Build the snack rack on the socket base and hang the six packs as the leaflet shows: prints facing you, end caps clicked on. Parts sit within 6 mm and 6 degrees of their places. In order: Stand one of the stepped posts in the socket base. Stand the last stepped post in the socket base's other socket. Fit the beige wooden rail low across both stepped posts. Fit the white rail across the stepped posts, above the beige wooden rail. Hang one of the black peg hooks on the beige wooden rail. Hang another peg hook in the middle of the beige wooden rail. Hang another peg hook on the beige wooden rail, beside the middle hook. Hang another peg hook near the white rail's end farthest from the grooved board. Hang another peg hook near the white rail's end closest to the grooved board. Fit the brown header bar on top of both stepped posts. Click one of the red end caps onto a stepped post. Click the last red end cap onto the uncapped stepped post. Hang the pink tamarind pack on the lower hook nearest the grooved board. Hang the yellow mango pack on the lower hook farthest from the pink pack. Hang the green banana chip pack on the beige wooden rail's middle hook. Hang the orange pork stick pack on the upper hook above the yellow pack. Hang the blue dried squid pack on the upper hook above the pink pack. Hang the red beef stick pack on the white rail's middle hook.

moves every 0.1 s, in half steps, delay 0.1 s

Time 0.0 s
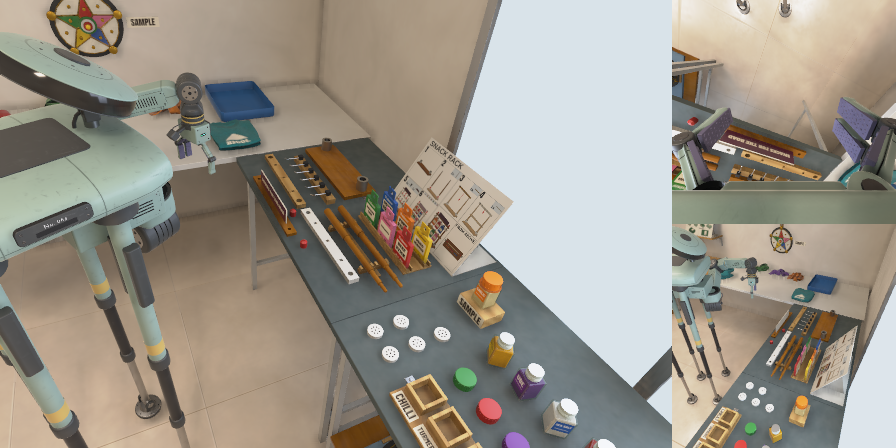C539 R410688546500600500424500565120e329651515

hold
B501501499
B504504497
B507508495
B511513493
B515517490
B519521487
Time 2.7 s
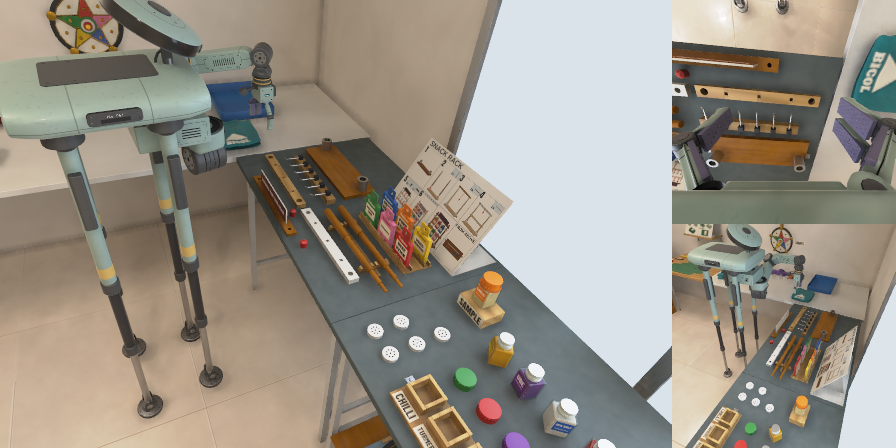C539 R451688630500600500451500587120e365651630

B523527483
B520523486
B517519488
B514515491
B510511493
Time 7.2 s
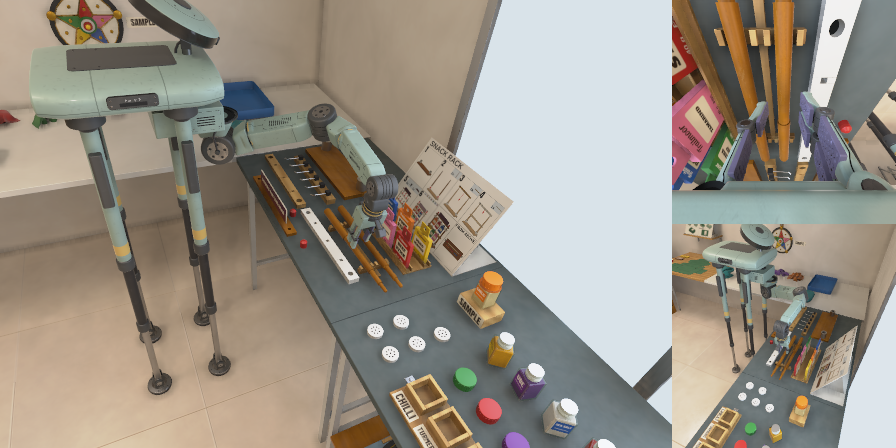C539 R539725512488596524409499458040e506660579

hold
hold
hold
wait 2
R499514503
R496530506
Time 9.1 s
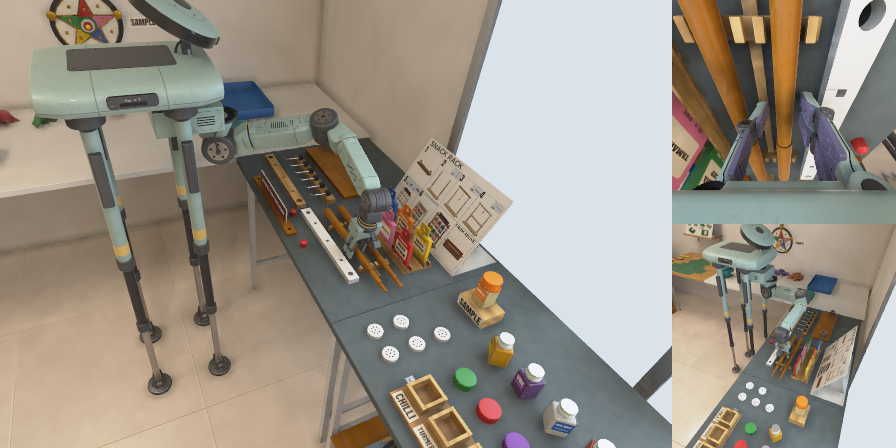C539 R538738516489597524409500458040e507665582

R500500500
hold
hold
hold
hold
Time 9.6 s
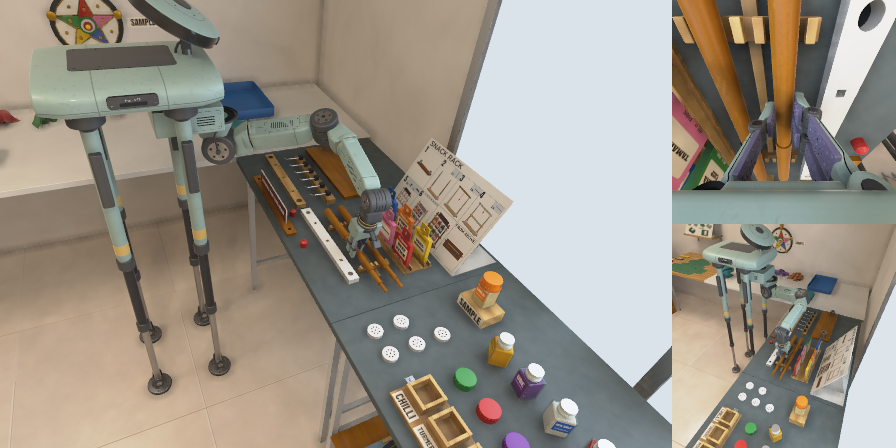C539 R538738515489597524409500458020e507665582

hold
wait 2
R500486500
R500472500
R500462500
R499460503
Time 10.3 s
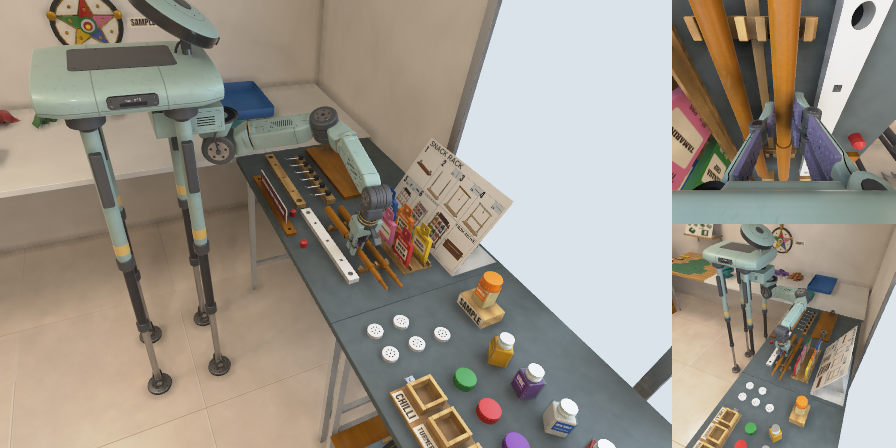C539 R538735515489597523409500458019e507664582

R501458515498502501500
R500454530496504501500
R501448553492510501500
R499444573486516503500
R499444588484518504500
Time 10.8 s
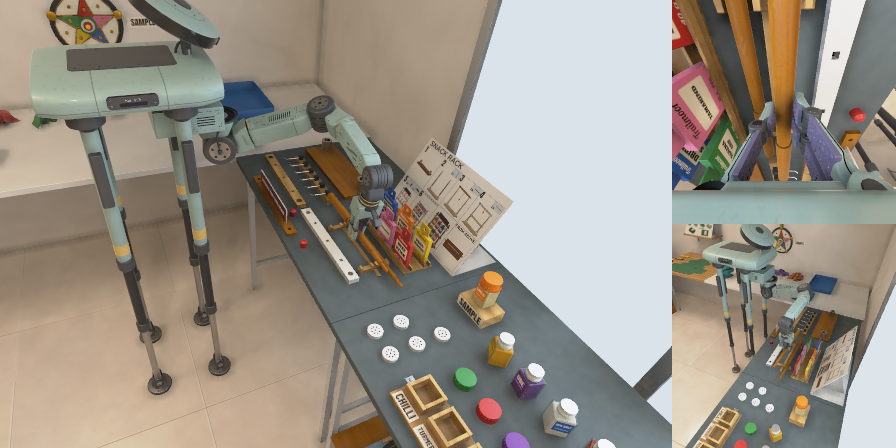C539 R538722524491598519407498463019e505658590

R497446595482518504500
R493448596482518504500
R492452595483516506500
R491454597483514506500
R489456598482514504500
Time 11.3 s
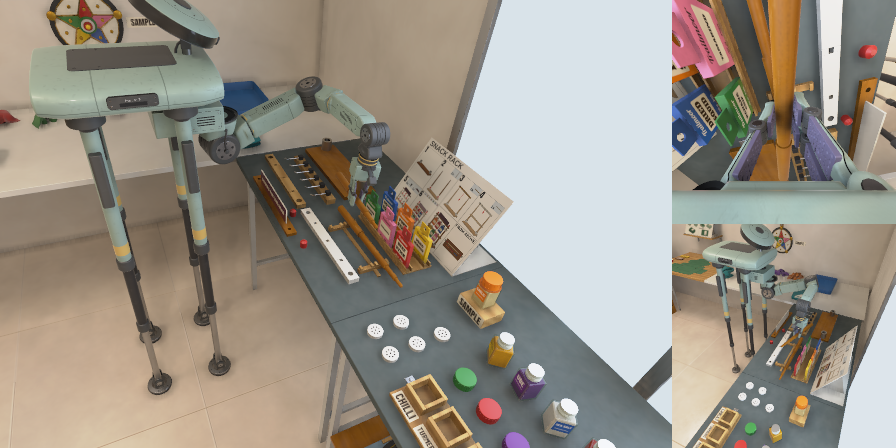C539 R537708549489599504403490479019e494653619

R486456601482512504500
R485458597483510506500
R485458597481510505500
R484460600481508505500
R481462599482506504500
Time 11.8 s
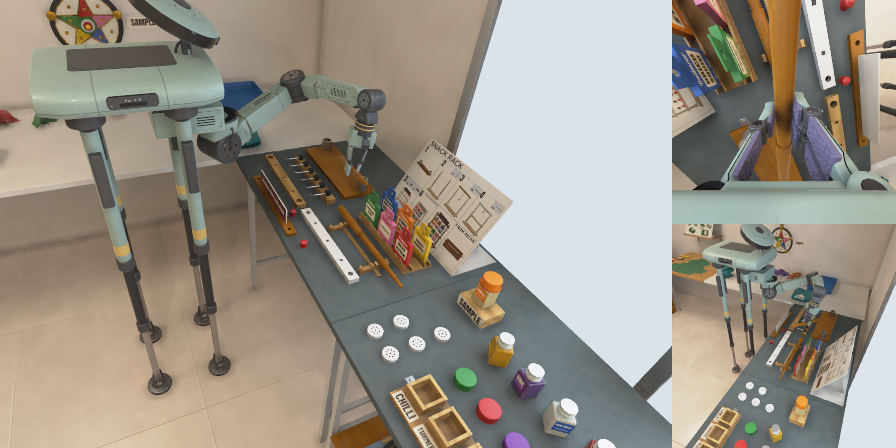C539 R533697575486598487401485492019e479656641

R479462599480504503500
R479462599480502503500e432502547
R477462600479500501500e427488540
R475462599481498501500e432498536
R474464597480494499500e433498531
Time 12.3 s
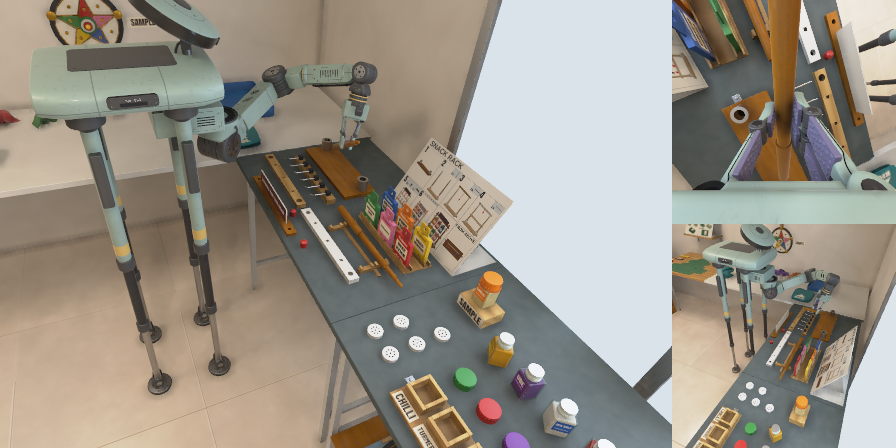C539 R527687602484594469402483497019e461659655

R474466597480492497500e431494528
R474464597479488495500e433500525
R472464598478484491500e435514526
R472468596477482489500e431508521
R471470594479480489500e425498515
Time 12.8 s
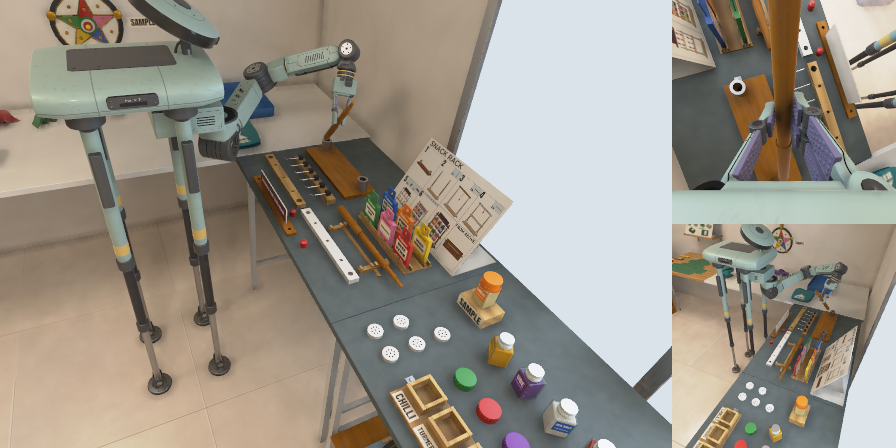C539 R520677628494586449401487490019e443660663

R471470588480476486500e428506514
R474472580481474484500e435520514
R477478575482474481500e437530513
R480480567482474481500e442532511
R481482558482474481500e443532508
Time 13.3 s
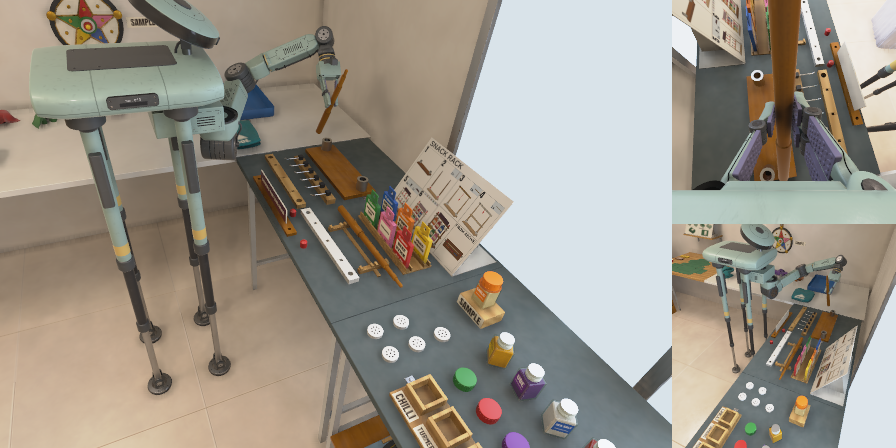C539 R513670650519574436405498469019e424664667

R482484556483474478500e443534506
R483488551485474478500e439538503
R485492546485474478500
R486494542487474475500
R489496538487474475500
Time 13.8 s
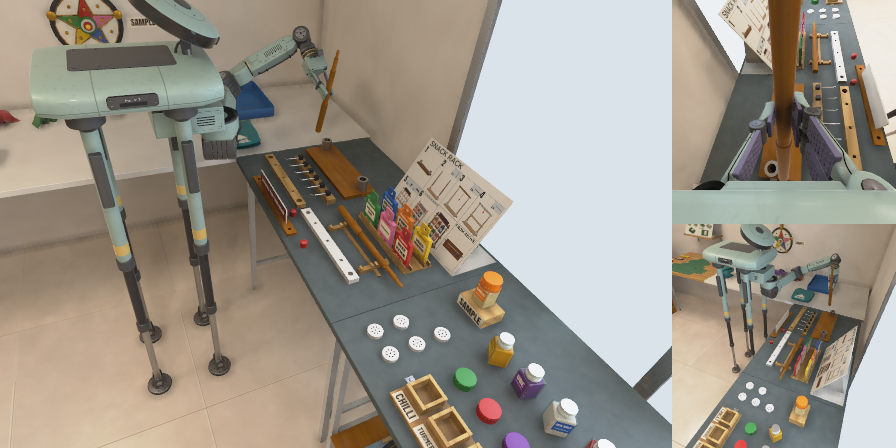C539 R509667663546560434414509449019e409673669

R490500536487474475500
R490506531488476474500
R493510526489476476500
R495516521489478476500
R497520514490480478500
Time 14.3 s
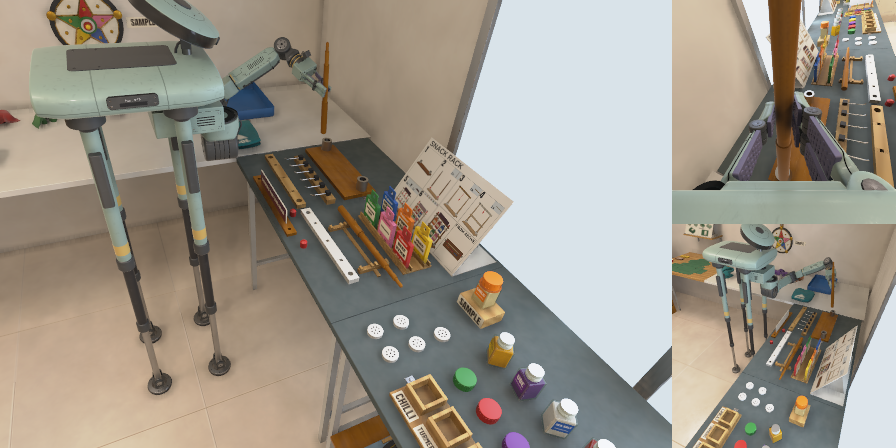C539 R506668672574536443434521428019e395689667

R497522510494486483500
R498520505496490489500
R500512500
hold
hold
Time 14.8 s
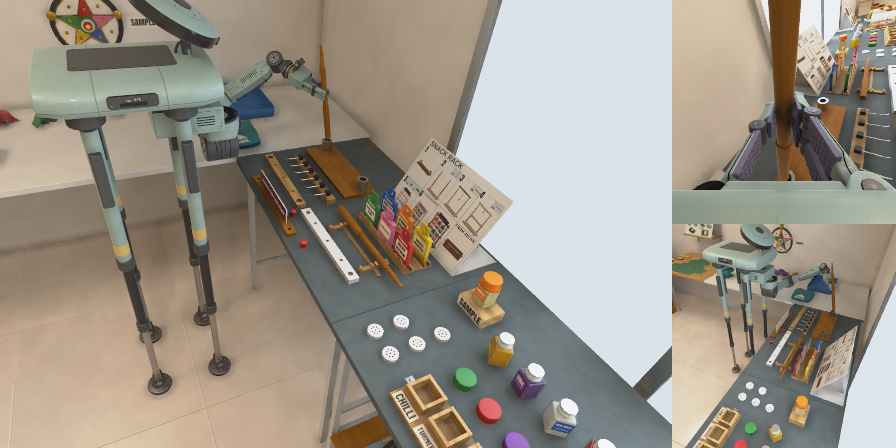C539 R506673674582525449444524421019e388702663

hold
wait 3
R500508500
R500518500499500498500
R500520500
R500514500e495502498
